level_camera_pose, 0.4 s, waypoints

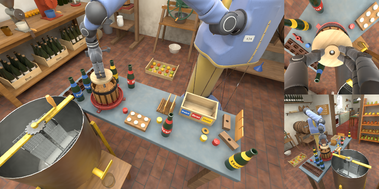R -251 552 668, 0 100 0, 28 0 -96, 37, tips 0 -31 176, 15 28 177, -15 28 177. Base. Camera 824, 1 75 66, 100 -1 0
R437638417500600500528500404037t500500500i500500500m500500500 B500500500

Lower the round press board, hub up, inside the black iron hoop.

R437651417500600500528500404023t500514496i500490497m500491497
